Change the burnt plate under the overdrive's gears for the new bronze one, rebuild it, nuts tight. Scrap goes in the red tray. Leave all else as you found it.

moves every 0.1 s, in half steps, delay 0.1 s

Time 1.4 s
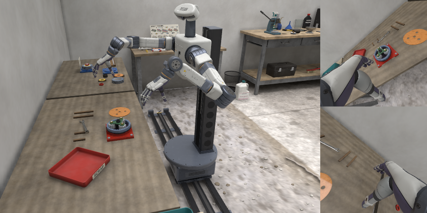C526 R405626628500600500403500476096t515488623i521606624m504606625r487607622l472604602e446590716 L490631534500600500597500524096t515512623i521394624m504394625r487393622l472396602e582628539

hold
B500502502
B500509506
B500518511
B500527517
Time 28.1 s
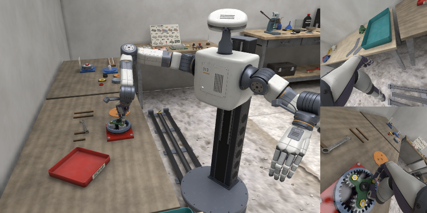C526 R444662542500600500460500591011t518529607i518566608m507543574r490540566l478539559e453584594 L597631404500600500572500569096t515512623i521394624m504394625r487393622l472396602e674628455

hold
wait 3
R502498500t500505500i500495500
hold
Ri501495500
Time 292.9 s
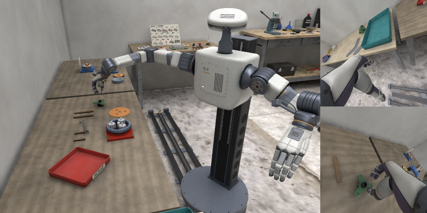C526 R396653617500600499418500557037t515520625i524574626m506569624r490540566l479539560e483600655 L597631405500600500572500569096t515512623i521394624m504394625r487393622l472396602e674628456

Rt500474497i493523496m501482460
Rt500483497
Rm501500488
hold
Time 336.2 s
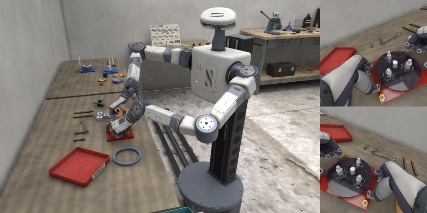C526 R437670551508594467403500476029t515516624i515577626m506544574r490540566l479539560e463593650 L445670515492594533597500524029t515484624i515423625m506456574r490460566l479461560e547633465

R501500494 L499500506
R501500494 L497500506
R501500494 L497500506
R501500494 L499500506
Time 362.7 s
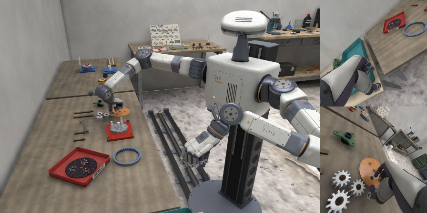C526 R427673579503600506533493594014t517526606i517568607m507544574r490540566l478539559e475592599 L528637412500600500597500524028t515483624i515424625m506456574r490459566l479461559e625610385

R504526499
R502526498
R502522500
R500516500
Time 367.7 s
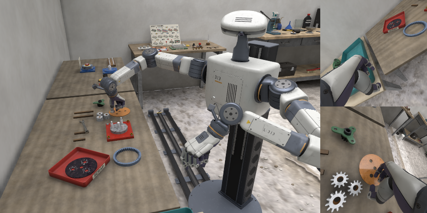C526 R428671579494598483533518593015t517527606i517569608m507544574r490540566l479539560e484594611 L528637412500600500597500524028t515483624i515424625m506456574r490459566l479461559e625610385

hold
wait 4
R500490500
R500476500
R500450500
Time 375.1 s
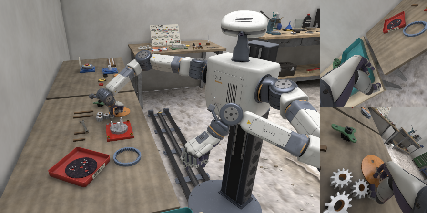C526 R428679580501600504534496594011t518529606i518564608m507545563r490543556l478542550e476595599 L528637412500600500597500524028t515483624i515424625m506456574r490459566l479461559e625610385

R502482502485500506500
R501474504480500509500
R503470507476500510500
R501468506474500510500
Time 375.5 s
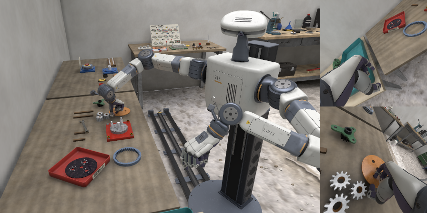C526 R428676581498600495534506594010t518529607i518564609m507545563r490543556l478542550e480594605 L528637412500600500597500524028t515483624i515424625m506456574r490459566l479461559e625610385

R495466503474498510500t501518491
R488466498472498509500
R481468493472498509500
R478472488474500510500
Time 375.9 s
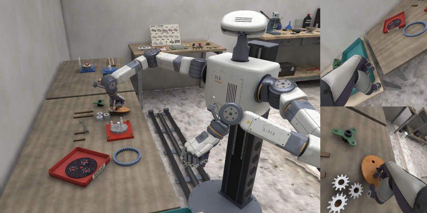C526 R427670581491597477532525591010t518529607i518564609m507545563r490543556l478542550e487595614 L528637412500600500597500524028t515483624i515424625m506456574r490459566l479461559e625610385

R472480483483498507500
R468486476489498506500
R463494469
R461498467
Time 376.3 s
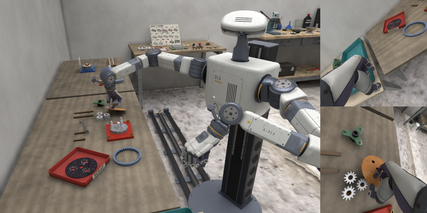C526 R421665577486592464530539587010t518529607i518564609m507545563r490543556l478542550e488595615 L528637412500600500597500524028t515483624i515424625m506456574r490459566l479461559e625610385

R461498467502498500500
R463498469
R463498467500496500500
R463500467
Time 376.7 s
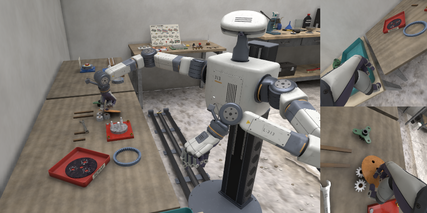C526 R413665571486592463529539587010t518529607i518564609m507545563r490543556l478542550e482593608 L528637412500600500597500524028t515483624i515424625m506456574r490459566l479461559e625610385

R470502473509498497500e466490448
R477506478517500495500e465490441
R487510484526500492500e464494435
R492516486530500491500e467498431
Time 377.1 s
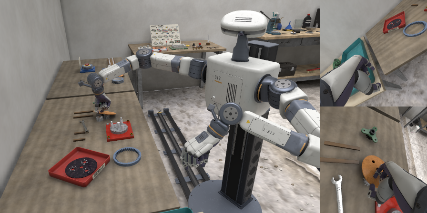C526 R407666565489594468528534590010t518529607i518564609m507545563r490543556l478542550e475592598 L528637412500600500597500524028t515483624i515424625m506456574r490459566l479461559e625610385

R496520489534500490500
R497522491534500490500
R499522494535500488500
R499520494530500489500
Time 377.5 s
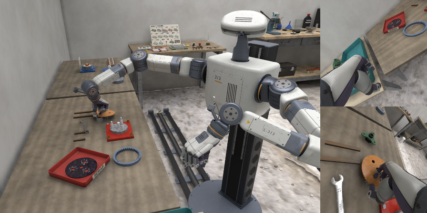C526 R406670564495599489530512595010t518529607i518564609m507545563r490543556l478542550e469592583 L528637412500600500597500524028t515483624i515424625m506456574r490459566l479461559e625610385

R496514487522500492500
R493508481513500496500t500518490
R492506476507498497500
R492506476
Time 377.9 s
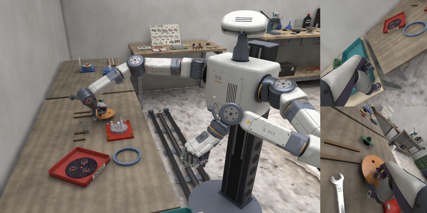C526 R406672562501600505531495595010t518529606i518564609m507545563r490543556l478542550e465595571 L528637412500600500597500524028t515483624i515424625m506456574r490459566l479461559e625610385

R495506483
R497506491500500500500
hold
hold
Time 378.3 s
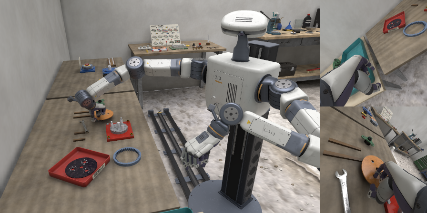C526 R405672559502600507530493595010t517530606i518565609m507545563r490543556l478542550e465597567 L528637412500600500597500524028t515483624i515424625m506456574r490459566l479461559e625610385

hold
R498500500500500500500
hold
hold
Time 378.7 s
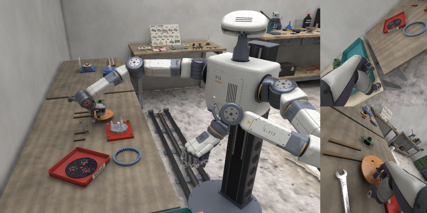C526 R405672559502600507530493595010t517530606i518565609m507545563r490543556l478542550e465597567 L528637412500600500597500524028t515483624i515424625m506456574r490459566l479461559e625610385

hold
hold
R500498500
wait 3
R500500500t501514494i503484490
Rt500505498i501493497
Rt500499500i500501500
Rt500497501i500503500
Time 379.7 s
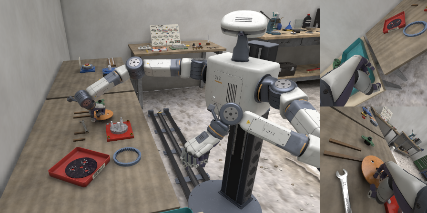C526 R405672559502600507530493595010t517529606i517565609m507545563r490543556l478542550e465596567 L528637412500600500597500524028t515483624i515424625m506456574r490459566l479461559e625610385

Rt500495500i500505500
Rt500496500m500499503r500499502l500499501
Ri499502499m500499506r500498505l501498505
Rr500498505
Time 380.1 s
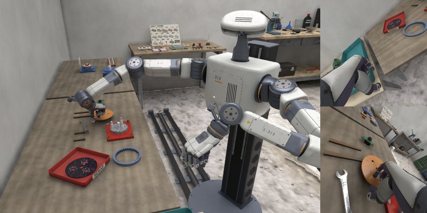C526 R405672559502600507530493595017t517525606i517569609m507544564r490543557l478541551e465596567 L528637412500600500597500524028t515483624i515424625m506456574r490459566l479461559e625610385

Rm500500505r500499504
Rm500500504r500499504l500499504
Rr500500502l500500502
Rr500500502l500500502
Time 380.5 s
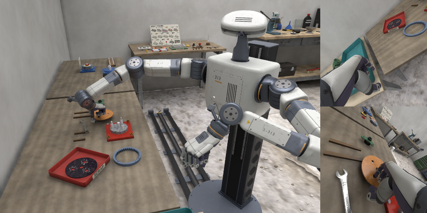C526 R405672559502600507530493595017t517525606i517569608m507544571r490541563l479539557e465596567 L528637412500600500597500524028t515483624i515424625m506456574r490459566l479461559e625610385

Rr500500501
R500492500
R502480500498500500500
R502454500m500500501
R502432502m500500502r500500501l500500501
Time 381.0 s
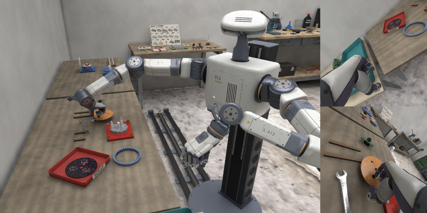C526 R405670559502600506530493595017t517525606i517569608m507544572r490541564l478539558e465596567 L528637412500600500597500524028t515483624i515424625m506456574r490459566l479461559e625610385

R500434500
R500450500r500499501
R500476500l501500501
R498492500r500500501
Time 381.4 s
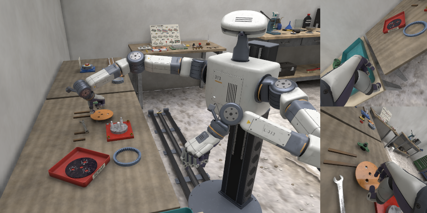C526 R405658559502600506530494595017t517525606i517569608m507544574r490540565l478539559e465590571 L528637412500600500597500524028t515483624i515424625m506456574r490459566l479461559e625610385

hold
R500500500
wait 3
Rt500500501i500501501
Rt501495508i499507509
Rt502483516i498520516
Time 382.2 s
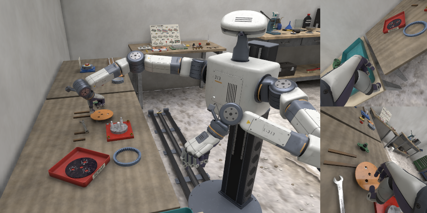C526 R405658559502600506530494595017t517524607i517570609m507544574r490540566l479539560e465589571 L528637412500600500597500524028t515483624i515424625m506456574r490459566l479461559e625610385

Rt499471516i498527514
Rt500471508i500526505
Rt498480501
Rt498491499i501507499
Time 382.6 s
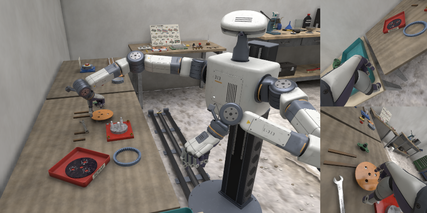C526 R405658559502600506530494595064t517494624i515602624m507544574r490540566l479539560e465589571 L528637412500600500597500524028t515483624i515424625m506456574r490459566l479461559e625610385

hold
hold
Rt500499500
R500494500
R500482500
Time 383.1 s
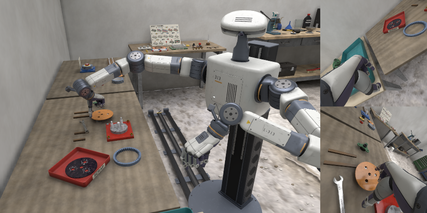C526 R405658559502600506530494595072t515488623i515606624m507544574r490540566l479539560e465589571 L528637412500600500597500524028t515483624i515424625m506456574r490459566l479461559e625610385

R500470500
R500466500
R500472500
hold
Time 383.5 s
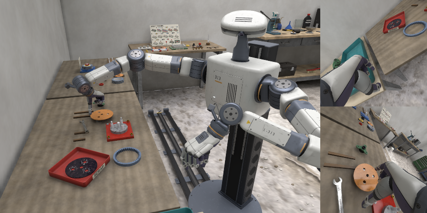C526 R405652559502600506530494595072t515488623i515606624m507544574r490540566l479539560e466587572 L528637412500600500597500524028t515483624i515424625m506456574r490459566l479461559e625610385

R500496500
hold
hold
B499498498
B496490489
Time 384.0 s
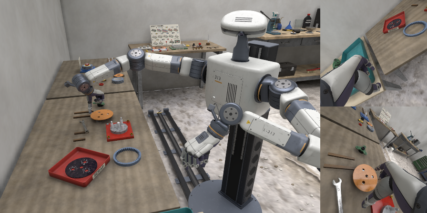C526 R405651559502600506530494595072t515488623i515606624m507544574r490540566l479539560e466586572 L528637412500600500597500524028t515483624i515424625m506456574r490459566l479461559e625610385

B490479476
B484466463
B481455452
B480447444
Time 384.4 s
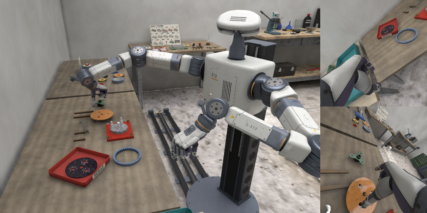C526 R406651585502600506537493593072t515488623i515606624m507544574r490540566l479539560e467586588 L517637428500600501599500517028t515483624i515424625m506456574r490459566l479461559e615610392

B480441438
B481437435
B484437436
B488442441
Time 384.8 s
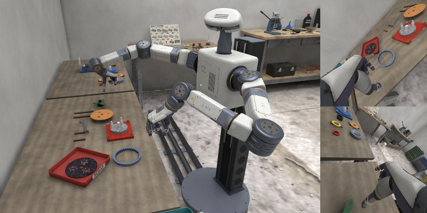C526 R412651645503600505553494584072t515488623i515606624m507544574r490540566l479539560e473586635 L492637471500600500600500498028t515483624i515424625m506456574r490459566l479461559e583610416

B492449447
B495457455
B498469468
B500482482
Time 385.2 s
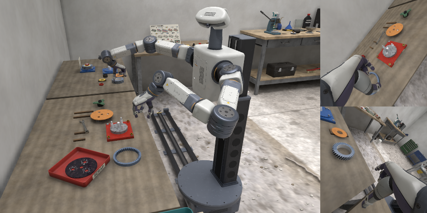C526 R421652691504600504565494576072t515488623i515606624m507544574r490540566l479539560e482586675 L475637507500600500599500484028t515483624i515424625m506456574r490459566l479461559e556610440

hold
hold
hold
hold
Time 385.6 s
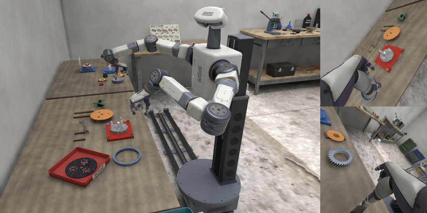C526 R423651695504600505567494574072t515488623i515606624m507544574r490540566l479539560e483586682 L473637511500600500598500482028t515483624i515424625m506456574r490459566l479461559e550610446

hold
hold
hold
hold
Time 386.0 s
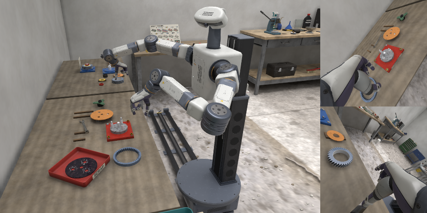C526 R422651696504600505567494574072t515488623i515606624m507544574r490540566l479539560e483586682 L473637511500600500598500482028t515483624i515424625m506456574r490459566l479461559e550610446

R499500484500488502500t500511502i500491502 L493502505502498500500
R494500466502474502500t500514502i500488502 L484504513502494500500
R488500439503454505500t500514501i500485501 L472508524504490499500
R484500416503438507500i500488500 L460510532506486499500
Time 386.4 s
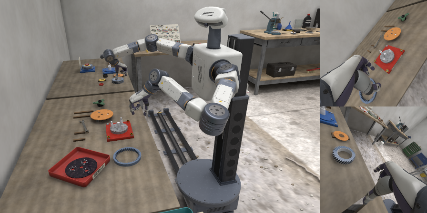C526 R422651692502600506558494581057t515498625i516595626m507544574r490540566l479539560e484585683 L471637513500600501599500484028t515483624i515424625m506456574r490459566l479461559e549611446

R482500393500422510500i500489499 L446514542510480500500
R480500381500410512500t499503498i499488500 L434516552512476500500
R477500374498404512500t499508499i499495500 L427520559514474500500
R477502372496402511500t500511500i500495500 L425520560514474500500
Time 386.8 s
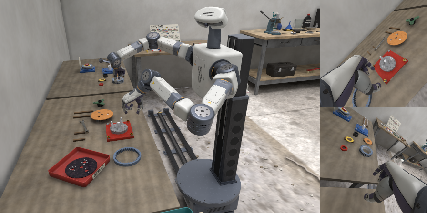C526 R417651670492600506507495600041t515506624i515580625m507544574r490540566l479539560e486582685 L460640522500600508600500498028t515483624i515424625m506456574r490459566l479461559e537614453

R477502376494404511500t500501500i500498500e507488505 L425520558514472500500
R477500374492402511500t501507500i501489499m500500499r500500499l500500499 L425520560514472502500
R475500376490402509500t500503500i500498500m500500501r499500500l500499500 L425520560513472504500e440514565
R475502376488404508500t500504500i500501500r499500500 L425520560513472504500
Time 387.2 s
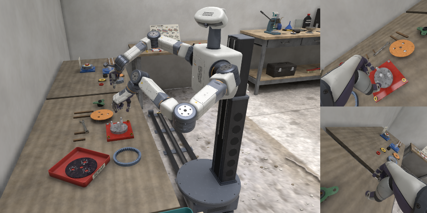C526 R412651645485599494444496583029t515514624i515573625m507544573r490540566l479539559e487580686 L445644534497598518599500517028t515483624i515424625m506456574r490459566l479461559e523619465

R472502378487404506500t500502500r500500501 L425520558513472504500
R471502375487402504500 L427520561513474504500
R468500377486402502500e483502479 L427520559511474506500
R470502381486406500500l500501500 L432520553511474506500
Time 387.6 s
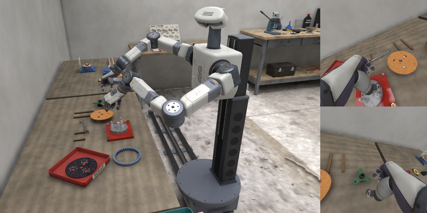C526 R407651619492597478405499531028t515517624i515576625m507544574r490540566l479538560e486581685 L430648546491596526594499535028t515483624i515424625m506456574r490459566l479461559e513622479

R472500394488416500500 L448522542509480506500
R473500406488428500500 L462524530508486503500
R475502419490438498500 L474526520504490503500
R478514427490446498500 L483534515502494502500
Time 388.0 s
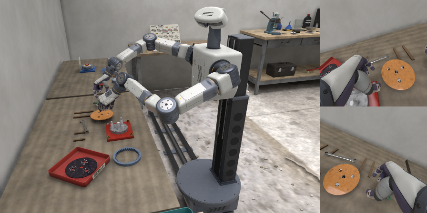C526 R403652599507595471403500476028t515517624i515576625m507544575r490540567l478539560e481582677 L420652554485594530589499546028t515483624i515424625m506456574r490459566l479461559e507624492

R482532440492456497500 L490542509502496502500
R490552466496474499500 L495548503e506516503
R494558485498488500500 L498546500
R500552500 L500536498
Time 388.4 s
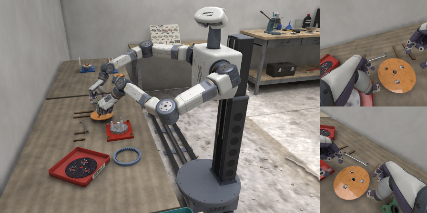C526 R401659589517594470412500452028t515517624i515576625m507544575r490540567l478539560e475593668 L418661556484594530587500549028t515483624i515424625m506456574r490459566l479461559e507628495

R500538500 L502524500
R500522502 L502512500
R500508500
L500500500
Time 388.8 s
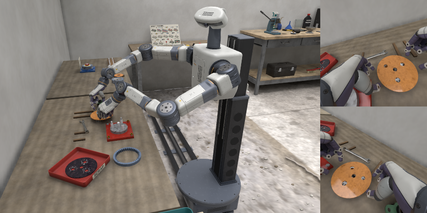C526 R401665588517594470413500451028t515517624i515576625m507544575r490540567l478539560e474598666 L418665556484594530587500549028t515483624i515424625m506456574r490459566l479461559e508630495

L500500500
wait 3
R498508502 L500506500
R496516501 L498516502
R496526501 L498526502
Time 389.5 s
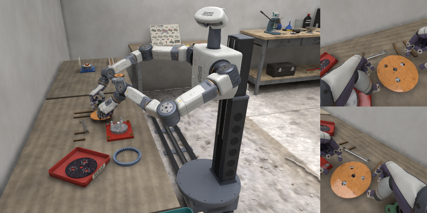C526 R400666589517594470413500451028t515517624i515576625m507544575r490540567l478539560e474598666 L418666556484594530587500549028t515483624i515424625m506456574r490459566l479461559e508630495

R496528499 L498528502
R498526500 L500526500
R500520500 L502520500
R500510500
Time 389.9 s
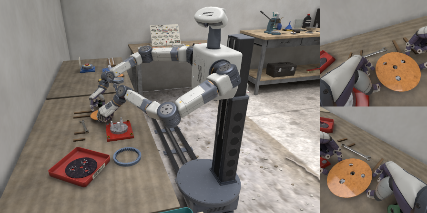C526 R400671589517594470413500451028t515517624i515576625m507544575r490540567l478539560e474602665 L418671556484594530587500549028t515483624i515424625m506456574r490459566l479461559e509632496

L500504500
hold
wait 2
R502500498 L497498504
R503500494 L497498506
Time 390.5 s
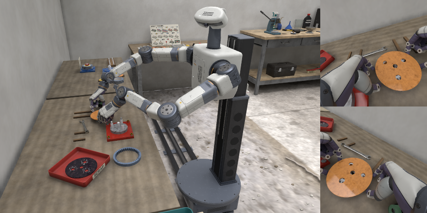C526 R400672589517594470413500451028t515517624i515576625m507544575r490540567l478539560e474602665 L418672556484594530587500549028t515483624i515424625m506456574r490459566l479461559e509633496

R503500492 L497500508
R503500492 L497500508
R505500493 L495500507
R505500495 L495500505
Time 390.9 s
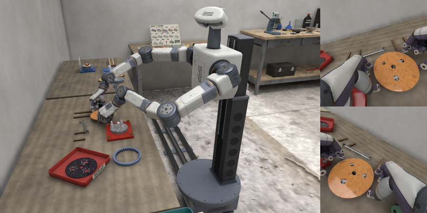C526 R401672587517594470413500452028t515517624i515576625m507544575r490540567l478539560e473602664 L417672557484594530587500548028t515483624i515424625m506456574r490459566l479461559e508633498

R503500492 L497500506
R503500492 L497498508t501499500
R503494492 L497494506t502494500i501505500m500500499r500500499l500500499
R503488494 L497486506t502491499i501508499m500500497r500500497l500500497
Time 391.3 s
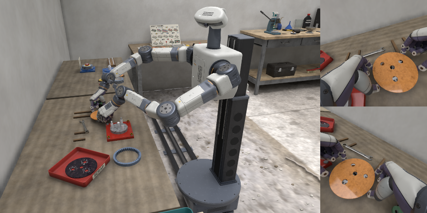C526 R401672587517594470412500452029t514517624i514577625m507544575r490540567l478539560e473602664 L417672558484594530587500549029t513484624i515423625m506456574r490459566l479461559e508633499

R503476496t502501500i501498500 L499474504
R503464496 L501464506t503494500i501506500m500500497r500500497l501500497
R503454494t503501500e501466504 L501454506t504497500i501503500m500500497r500500497l501499498
R503448494e503466507 L501448504t503499500i500501500m500500497l500499498
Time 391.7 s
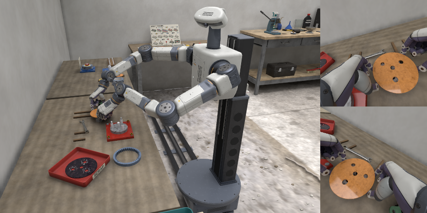C526 R401668587517594470412500452029t513517624i514577625m507544575r490540567l478539560e474600665 L416668558484594530587500549024t512480624i515426625m506456571r491459562l479461556e507631499

R503438494t504501500 L499438504t503499500i501500500r499499499e487468496
R503436494i502497500 L499436504t503500500m500500501r499500501l500500501e487466496
R503442496t504502500 L499442506i501500500
R505462497 L501460506m500500502r500500502l500501502
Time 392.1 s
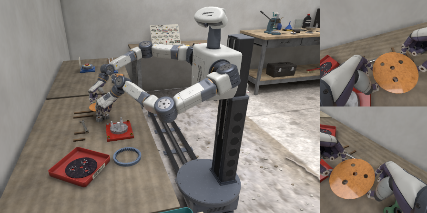C526 R401657587517594470412500452029t514516624i515577625m507544575r490540567l478539560e474593666 L416657558484594530587500549026t512481624i515425625m506456569r490459561l479460555e505626498

R503480494t504502500 L501478506m500500502r500500502l500501502
R503492494t504502500i501497501 Lt503500500m500500502
Lr500500502
Li501500500m500500501l501500501
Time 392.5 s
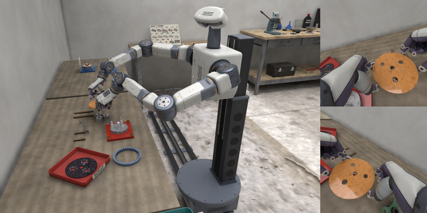C526 R401654587517594470412500452029t514516624i515577626m507544575r490540567l478539560e474591667 L416653558484594530587500549026t512482624i515425625m506456571r490459563l478461557e504624497

Rt505503500 Lm500500501
R508496491500502500500i502497499 L502496500500504502500
R517496485500508500500 L506496491500510502500
R531496473500516500500i501497499 L510498475500518500500
R549494462502526500500 L517498458502528500500
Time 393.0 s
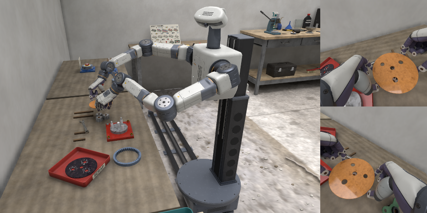C526 R402654586516594470411500454029t515516624i516576626m507544575r490540567l478539560e475590667 L417653557484594530588500547026t512482624i515424625m506457572r490459565l479461558e505624496

R563494452502534500500t504504500e504444490 L521498449502536500500m500500501
R572496445500538500500e500472490 L524496441502540500500
R573496441500540500500e495506491 L524496441502542500500l500500501
R578496436500544500500e488506474 L527498440502546500500
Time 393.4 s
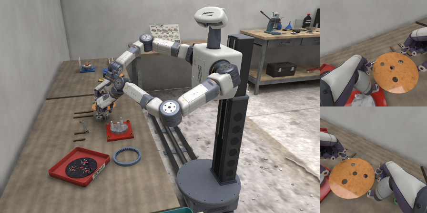C526 R412654579510594469404501473028t515517624i515576625m507544575r490540567l478539560e475582666 L421653547491594533596500527026t512482624i515424625m506457573r490459565l479461558e511625484

R583494429500548500500 L527498436502550498500
R590492422500550500500 L530498432502552498500
R591492418500552500500 L530496432502552500500
R591496418500552500500 L531498438502552500500t503499501m500500499l500500499
